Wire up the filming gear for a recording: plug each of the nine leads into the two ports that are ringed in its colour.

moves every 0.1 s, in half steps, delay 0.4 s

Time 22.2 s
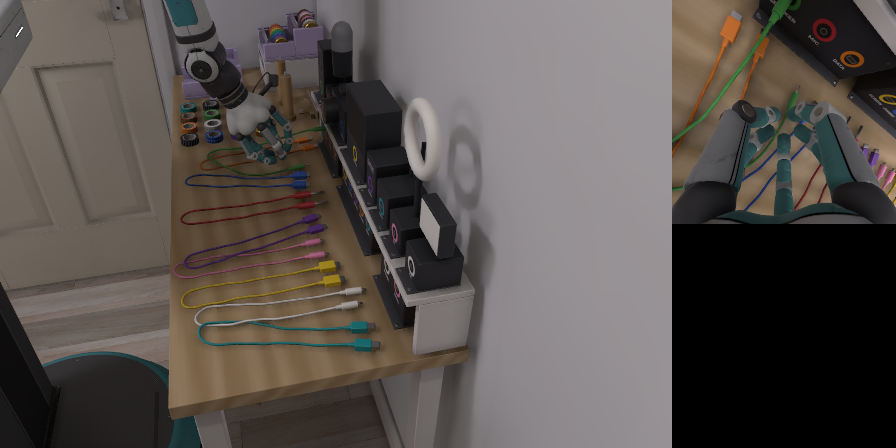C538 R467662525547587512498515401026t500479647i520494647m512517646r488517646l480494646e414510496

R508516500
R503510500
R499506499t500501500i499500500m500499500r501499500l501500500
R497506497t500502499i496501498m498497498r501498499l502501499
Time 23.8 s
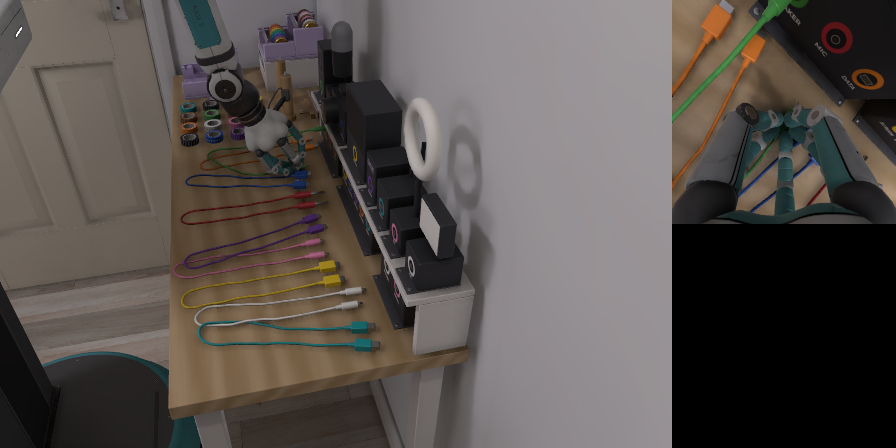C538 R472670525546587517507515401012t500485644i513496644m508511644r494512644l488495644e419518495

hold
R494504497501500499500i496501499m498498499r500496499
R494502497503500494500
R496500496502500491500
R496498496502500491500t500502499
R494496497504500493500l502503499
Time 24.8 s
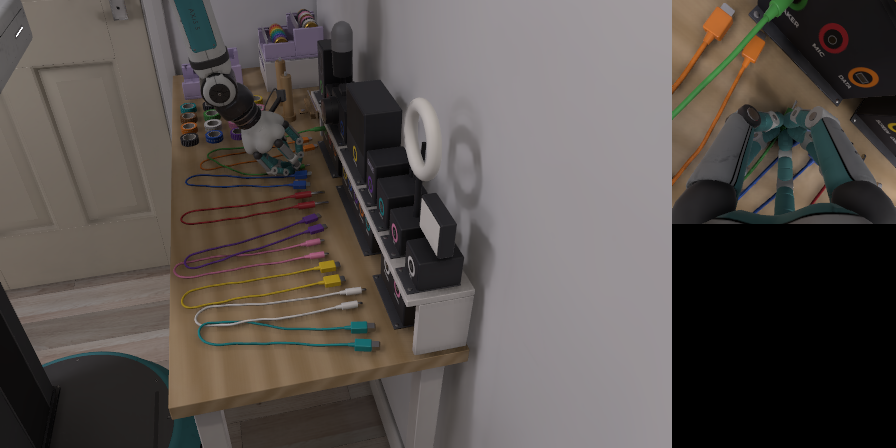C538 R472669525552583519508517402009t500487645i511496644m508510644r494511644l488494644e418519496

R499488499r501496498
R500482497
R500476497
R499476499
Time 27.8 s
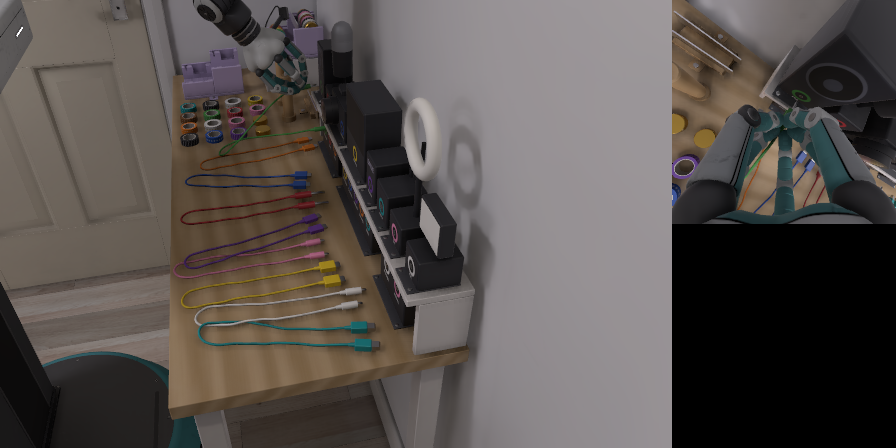C538 R476635554560579515499519402009t500487645i510496644m507510644r494512644l488495644e402500502

hold
hold
hold
hold
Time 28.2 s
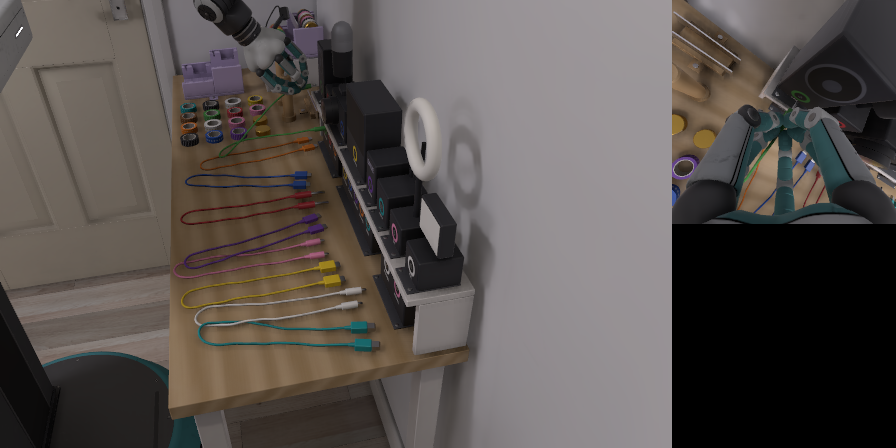C538 R476634554560579515499519402009t500487645i510496644m507510644r494512644l488495644e402500501

hold
R501502496
R507504495
R508502497
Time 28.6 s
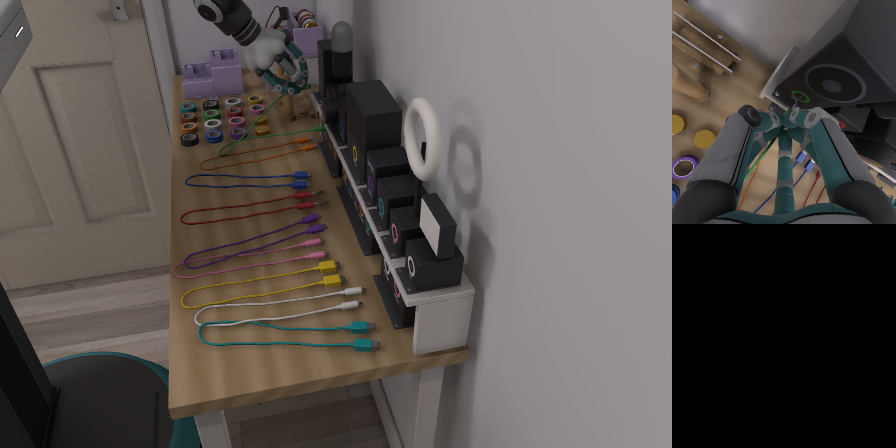C538 R476634554560579515499519402009t500487645i510496644m507510644r494512644l488495644e402500501

R506500497
hold
R500500497
R507500501
R513498501
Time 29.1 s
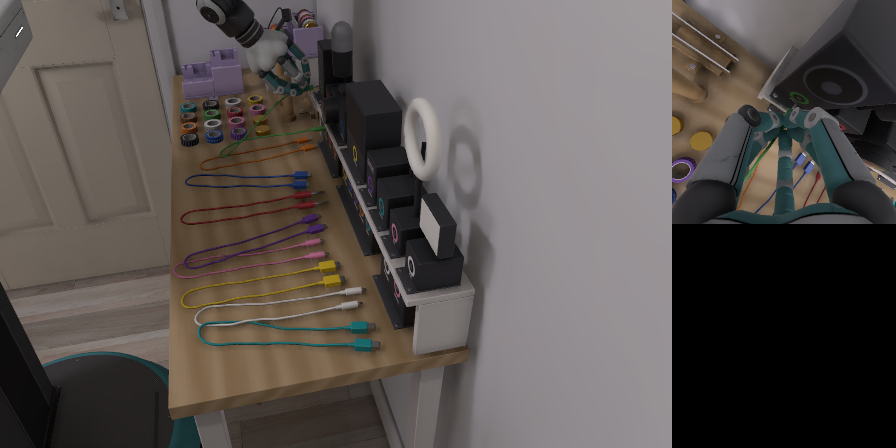C538 R478635554560579515499519402009t500487645i510496644m507510644r494512644l488495644e403501501

R510494498500500497500
R503488497502500491500
R498486496504500487500
R499486499503500484500
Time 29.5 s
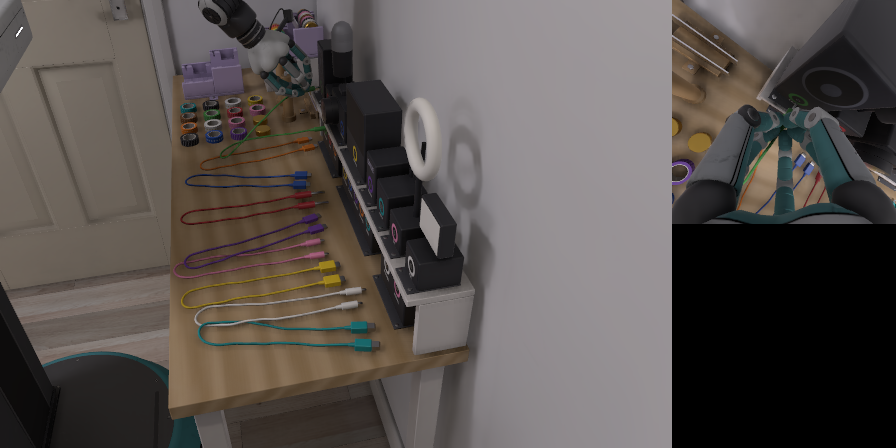C538 R479636554560579515499519402009t500487645i510496644m507510644r494512644l488495644e404502501

R499492499505500486500
R499496499504500487500t500500501i501500500m500501501r500498500l501501500
R500498497505500483500
R500500497504500477500
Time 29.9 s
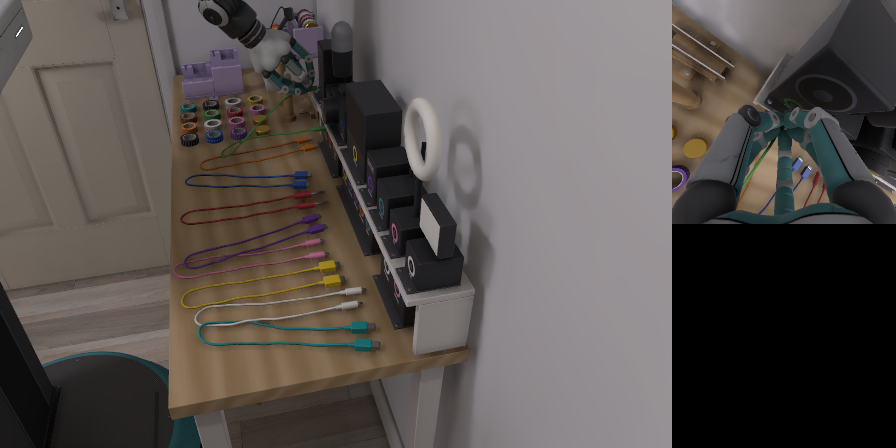C538 R480634554565574516500521402009t500487645i510496644m507509644r493511644l488495645e403502502

R501502499507500474500t500498501i503499502m502502502r499500501l499500501
R503500500507500474500r499500501l499500501
R501500499505500483500m501501501
Ri501500501
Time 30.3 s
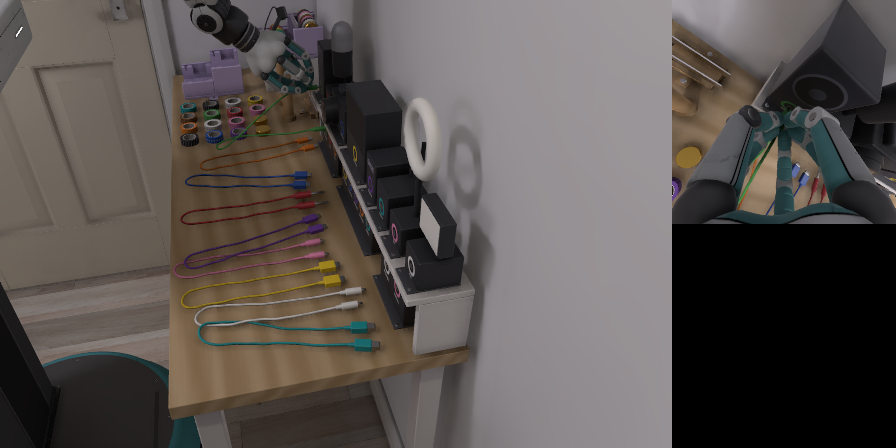C538 R480633554574565518503524403011t500487646i512496645m507511645r492512646l487495646e402504504

hold
Rr501498500l501501500
hold
Rl502501499
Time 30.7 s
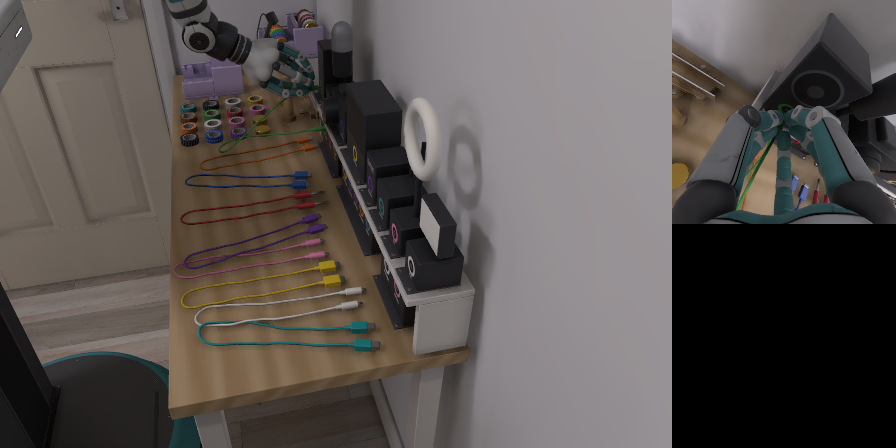C538 R480633554582553520507527404015t500485646i514495646m509512646r490513647l485495647e402508506

R500498497500500497500t500498500i501500500m501502500r500499499l500501499
R497500497502502489500t500497500i503499500m502503500r499501499l498500499
R493502496506502478500t500499500i501500500m501501500r499500499l499501499
R490506496507500471500t500497500i504499500m503503500r497503499l496500499
R493510496507500468500t500498500i502499500m501501500r498502499l497500500
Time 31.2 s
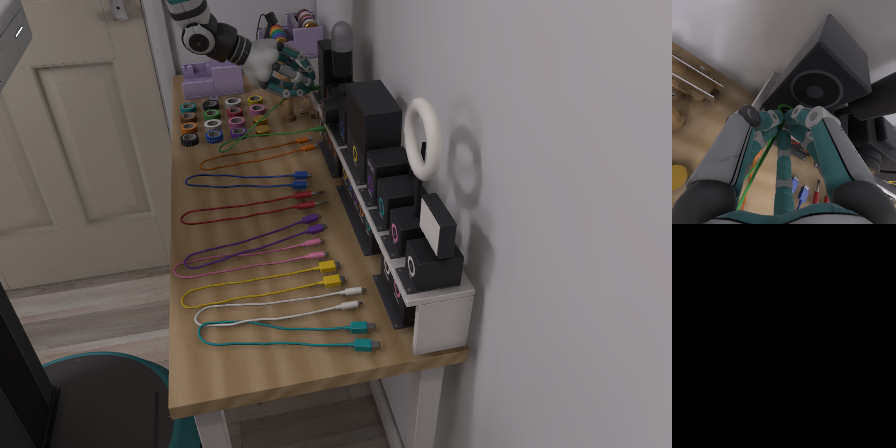C538 R480633554583553520507526404015t500484647i515495647m509512646r491513647l485495647e402508507

R496514496507502468500t500495500i505498500m503504500r496505500l494499500
R497514497507502471500t500498500i502499500m501502500r499502500l497499500
R504510498505500483500r500501501l499499501
R511506499501500493500t500502500i498501500m499499501
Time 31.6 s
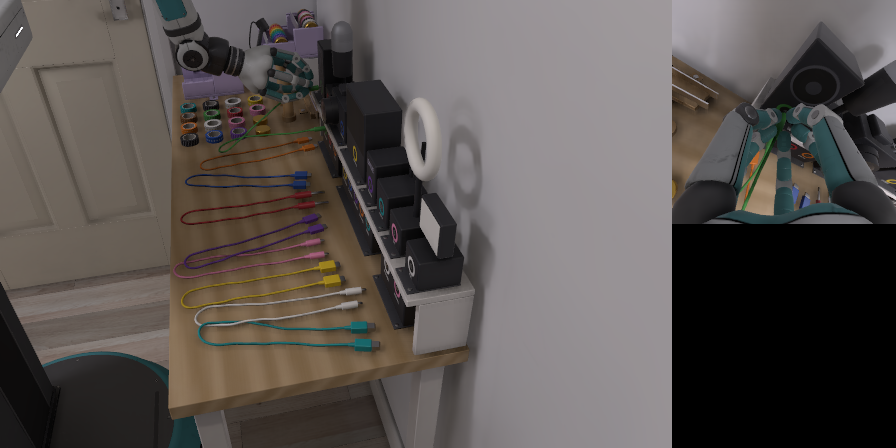C538 R480634554591535522511529405021t500481647i518494647m511515646r489515646l482494646e401517511

R510500498t500505500i496501500m498497500r502497500l504501500
R506498500t500505500i495502500m497496500r503496500l505502500
Rt500505500i495502500m497496500r503496500l505502500
Rt500505500i495502500m497496500r503496500l505502500
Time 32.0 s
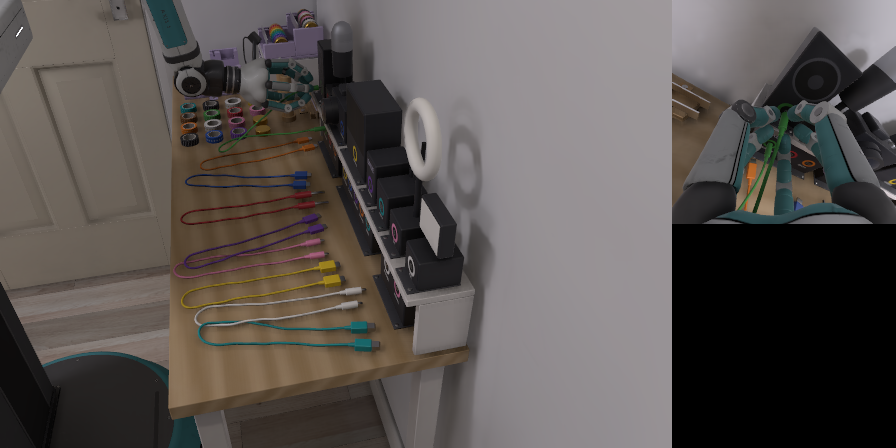C538 R481637554595521522515530406026t500479647i520494647m512517646r488517647l479493647e402527513

R501498499t500504500i495501500m497496500r503495500l506502500
Rt500508495i488504493m493490493r507489493l513504493
Rt500519487i474508480m484478480r516477480l527508480
R501496499t500513492i481506487m489485488r511484487l519506487
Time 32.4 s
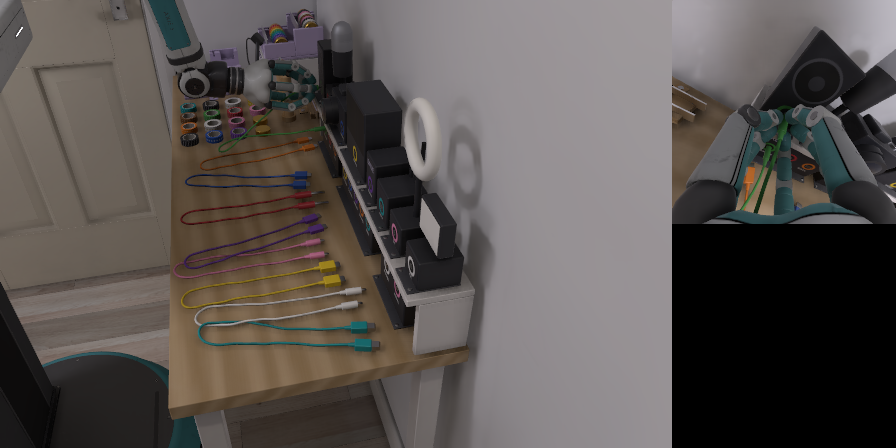C538 R482637554595521522515530406014t500486647i514496647m509512647r491513647l484495647e402528513

R501498499t500513492i481506487m489485488r512484487l519506487
R506498500t500517489i476508482m486481483r515480482l524508482
R510498501t500519487i474509479m484479480r516478479l526509479
R513498501t500521485i471509475m482476476r518475475l529510475
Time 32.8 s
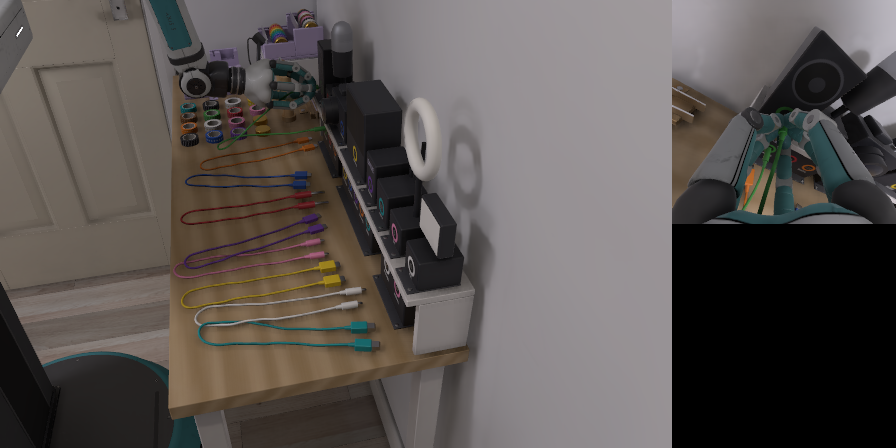C538 R483637554595521522515530406005t500490645i509497645m506508644r494509645l489496645e403528513

R516498501t500523483i468510472m481474473r519472472l532510472
R517498502t500524482i467510470m480472471r520471470l534510470
R520498502t500525481i467511469m480472470r521471468l534511468
R520498502
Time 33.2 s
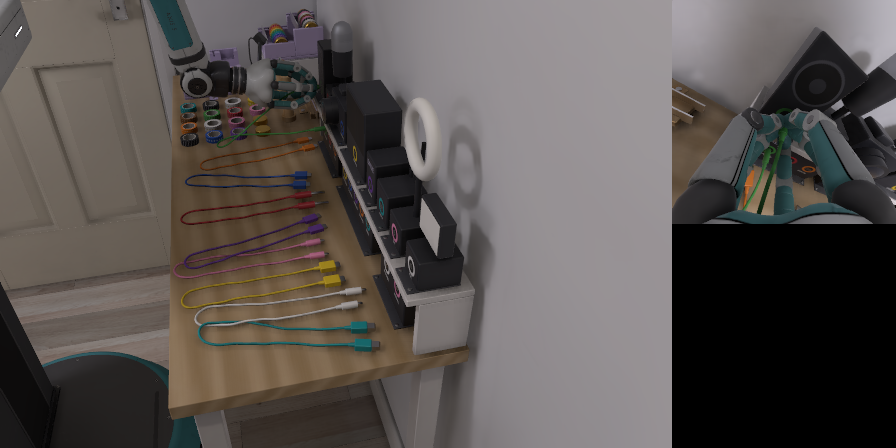C538 R483637555595521522515530406005t500490644i509497645m506508644r494509645l490497645e403528513

Ri466511468m479471469
Rt500525480m479471468r521470467l535511467
Ri466511467
hold
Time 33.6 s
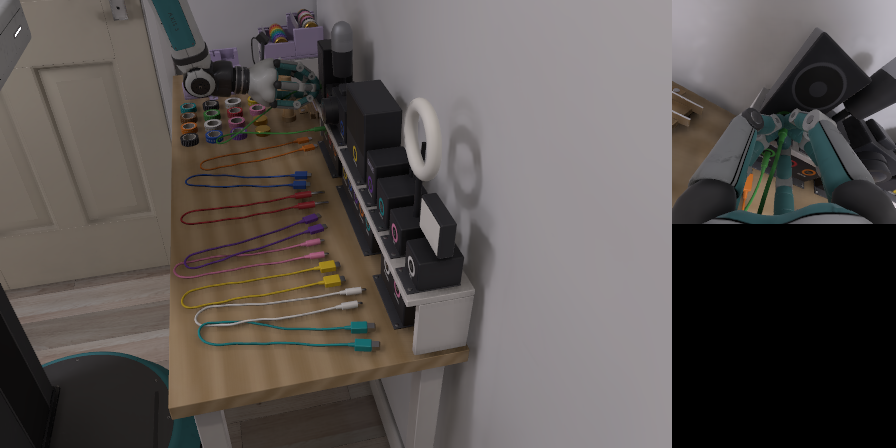C538 R485637555595521522515530406004t500491644i509497644m506508644r494509645l490497645e404529512

R516498501t500520486i472509476m483476477r518475476l529509476
R507498498t500507496i489503494m494491494r507491494l511503494
R500498497t500499500i500500501m500500501r500500501l500500501
R497498497i501500500m500501500r500500499l500500499
Rt500501499i499501499m499499499r501499499l501501499
R496496496500500503500m499499499r501499499
R487494494499500510500t500500499i500500499m500501499r500500499l500500499
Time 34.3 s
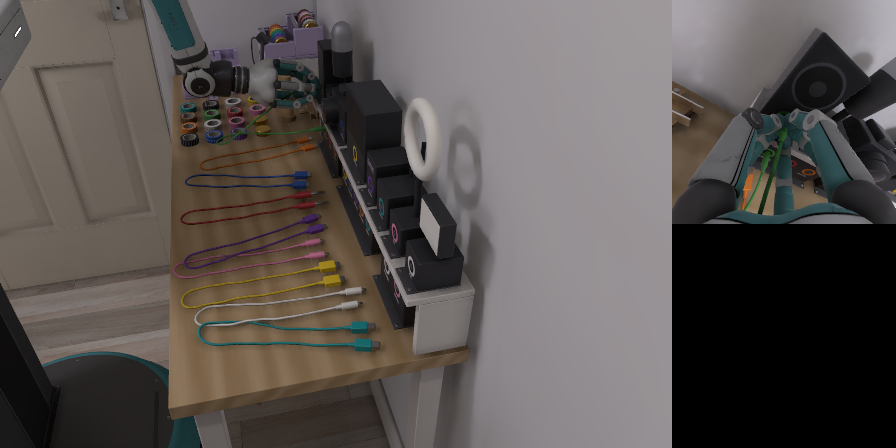C538 R484637555595521522515530406006t500490645i509497645m506509645r493510645l489497646e404529512

R477486493497500516500t500495499i505498499m503504499r497504499l496499499
R468476490495500520500t500498500i503499499m501502500r499501499l498499499
R463466491494500527500t500496501i505498500m503503501r497503500l496499499
R458464487493502532500t500495501i505498501m503504501r497503501l495498500
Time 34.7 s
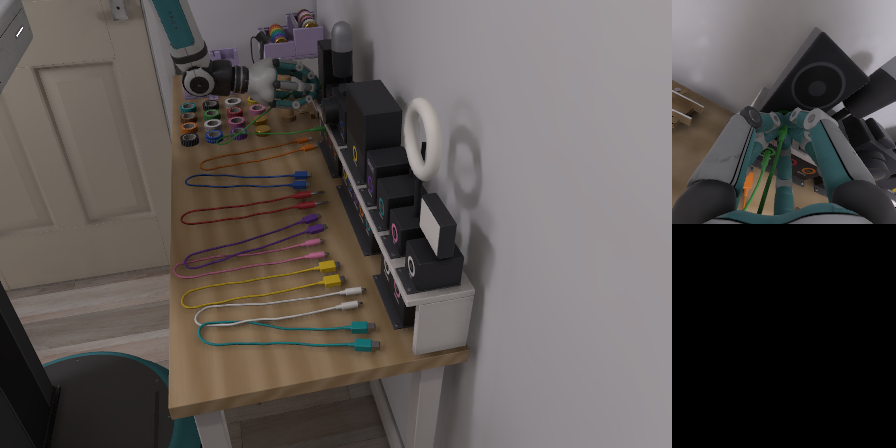C538 R483637555595524522514530406009t500488645i511497645m507510645r492511646l487496646e403526512

R450480471496502526500t500495501i505498502m503504501r497503501l496498501
R447502455497500519500
R451516435497500516500t500498501m502502501r499502501l499500501
R459522417495502517500m501501501
